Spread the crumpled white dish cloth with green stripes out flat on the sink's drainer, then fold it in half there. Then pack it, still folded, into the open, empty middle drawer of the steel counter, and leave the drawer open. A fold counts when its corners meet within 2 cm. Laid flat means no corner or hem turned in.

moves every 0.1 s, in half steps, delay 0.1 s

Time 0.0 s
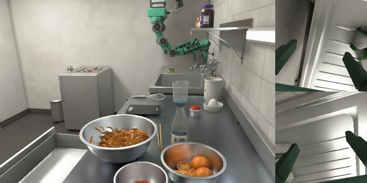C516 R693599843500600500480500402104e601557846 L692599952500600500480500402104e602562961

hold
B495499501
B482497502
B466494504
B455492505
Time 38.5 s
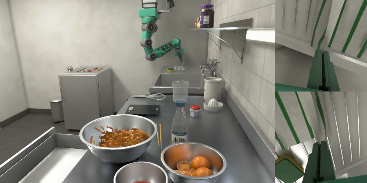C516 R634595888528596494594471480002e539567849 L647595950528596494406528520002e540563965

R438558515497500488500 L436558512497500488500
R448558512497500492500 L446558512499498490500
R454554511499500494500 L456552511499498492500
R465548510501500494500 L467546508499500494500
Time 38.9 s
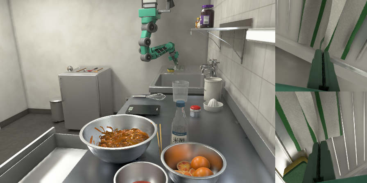C516 R622606891536593491591463480002e526567840 L635606953536593492409537519002e518557967

R471544507 L473542507
R481534504500498498500 L479534504
R490522503 L486524502500500498500
R494510501
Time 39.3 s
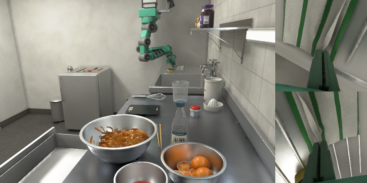C516 R616614893539592491590460480002e521566835 L629614954538592492410539519002e510553966

hold
hold
hold
hold
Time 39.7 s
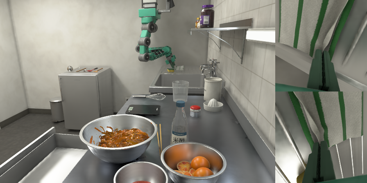C516 R615615893539592492590460481002e521566835 L628615954539592492410540519002e509552967

R500502500 L498502502
R502502500498500498508 L496502502500500500510
R500500500 L492500503500500500509
R498496502500500500520 L492496501500500500520
R494492501 L490494503
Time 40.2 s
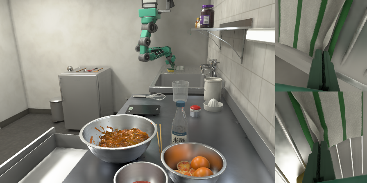C516 R615615893540591491589459481002e521566834 L627616955539592492410540519004e508552966

R492490501502500504520 L490490501500500502517
R488488501501500508500 L488488503501500508500
R488484503502500516509 L488482503504502517515
R483474506505494527500 L485474504507508525500
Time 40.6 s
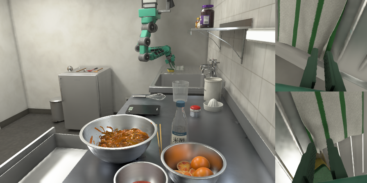C516 R613614893536593492591463481025e521566835 L625614955536593492409537519019e507551966

R481468508504482535509 L481468504510518533513
R485470508501456538500 L486470498514542536500
R491476507498432536512 L495474495516568532513
R497478508496414532500 L501478492515586528500
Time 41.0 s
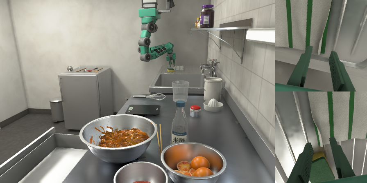C516 R610608895516599498599484498037e525567840 L622608955515599495409516538038e516555966

R497482506497408526504 L501484494513592524500
R500488504496404518500 L500488496510596515500
R498494500497404510500 L500492498505596509500
R498498500498402504500 L498496498502598504500
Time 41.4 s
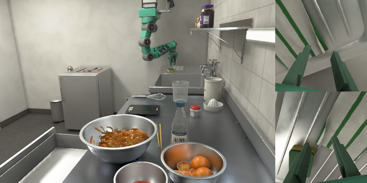C516 R610605896501600500583500556044e532566846 L622605954501600499447501585044e529558966

R500498500500402502500 L500498500500598500500
R500498500500402500500 L500498500500598500500
R500496500502402500500 L500498500500598500500
R500498500500402500500 L502498500500598500500
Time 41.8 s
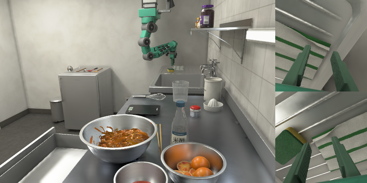C516 R610604896499600500532500595044e533565846 L622604954499600500510500600044e530557967

R500498500500400500500 L500500500498600500500
R500500500500400500500 L500500500498600500500
R500502500502402500500 L498502500498598500500
R500502500502402500500 L500502500500598498500
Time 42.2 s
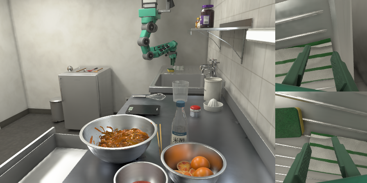C516 R610604895499600500466500594044e533563846 L622604954499600500569501572044e530555967

R500504500500402500500 L500502502500598500500
R500502500500402500500 L500502500500598500500
R500502500500406500500 L502502500498594500500e500500500
R500502500500420500500 L500504500498580500500
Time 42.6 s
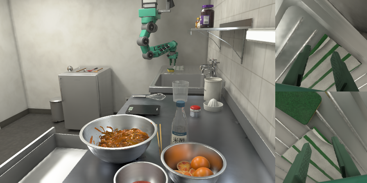C516 R610605896499600500416500554044e532562846 L622605954499600500599501515044e530553967

R500502500500440500500 L500502500500560500500
R500500500502466500500 L500500500500534500500
hold
R500500500500498500500
